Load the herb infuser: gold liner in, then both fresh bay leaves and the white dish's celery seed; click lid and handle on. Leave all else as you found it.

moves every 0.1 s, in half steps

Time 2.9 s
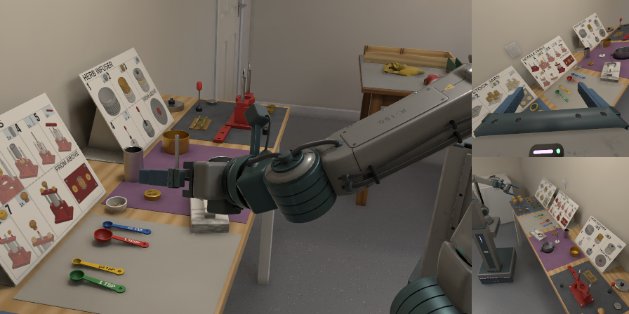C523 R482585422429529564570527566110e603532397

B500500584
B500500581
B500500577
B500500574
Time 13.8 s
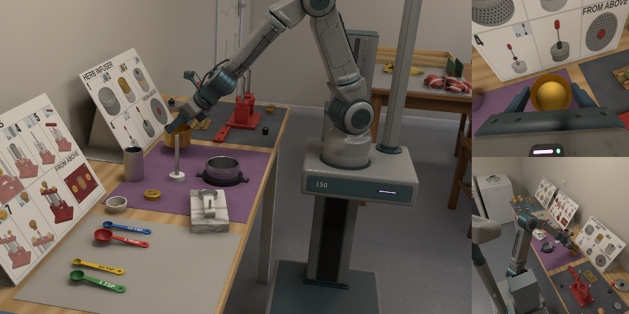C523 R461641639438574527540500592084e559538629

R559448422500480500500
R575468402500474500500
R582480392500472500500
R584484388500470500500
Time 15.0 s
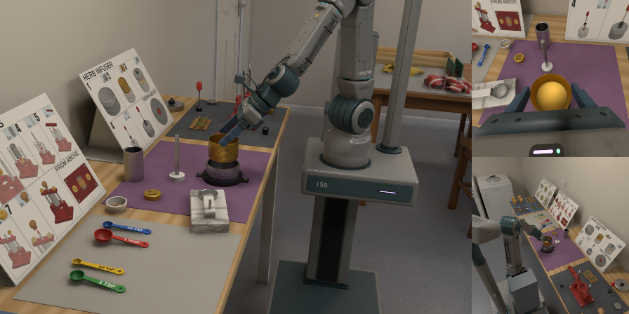C523 R498633591432573499498500600084e588530633

hold
hold
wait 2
R500508503
R498516504
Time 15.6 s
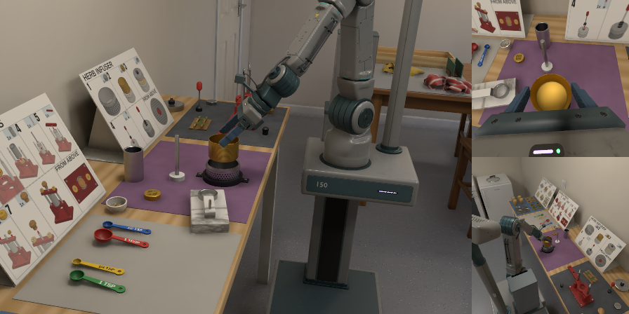C523 R498633592432573499498500600084e588530633

R500522503
R501522502
R501524502
R500526500
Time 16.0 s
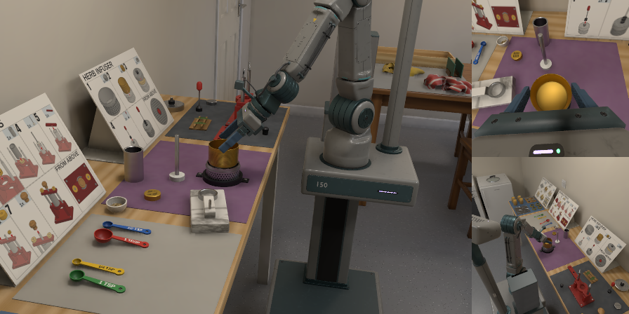C523 R498638592432573499498500600084e585530630

R500532500
R500540500
R500540500
R500536500
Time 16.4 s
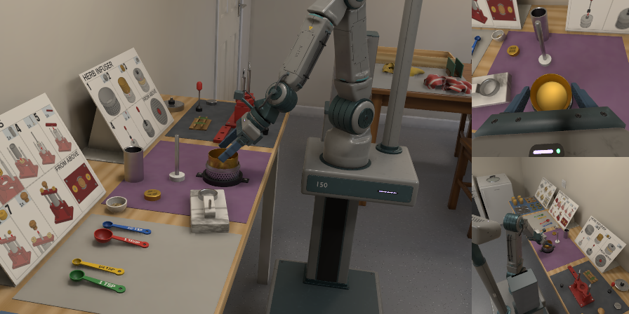C523 R498645592432573499498500600084e579532626

R500526500
R500518500500500500516
hold
hold
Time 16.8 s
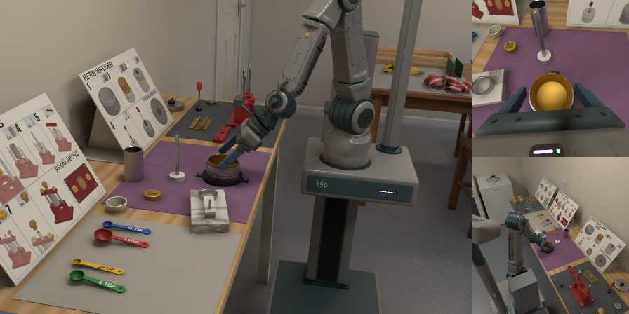C523 R498649592432573499498500600100e576533624

hold
hold
hold
R498482501498500504500
R494462505495500506486
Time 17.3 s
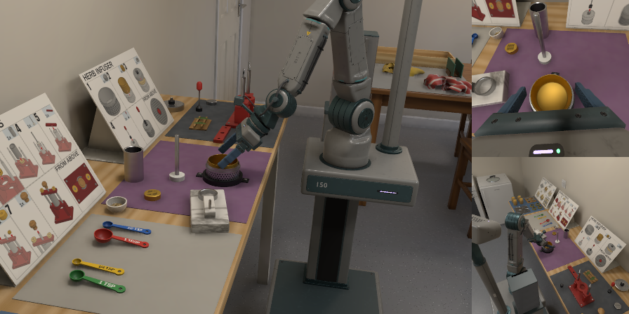C523 R497647592431572498498501600100e577533624

R479444525492502509500
R460440547489506508473
R440446574488508504500
R431456591490510500485
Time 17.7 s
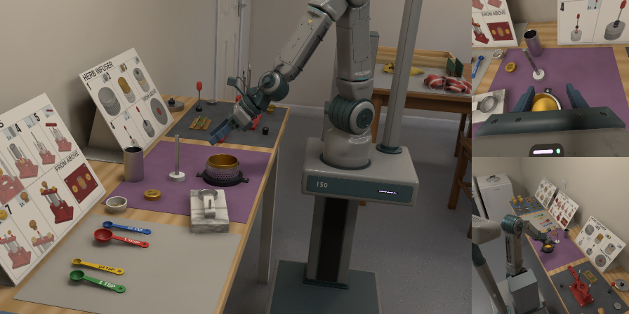C523 R489636603428569496502508600051e584530632

R433466604493508498500
R439474610495508496494
R450482617496506495500
R458488621498506491500
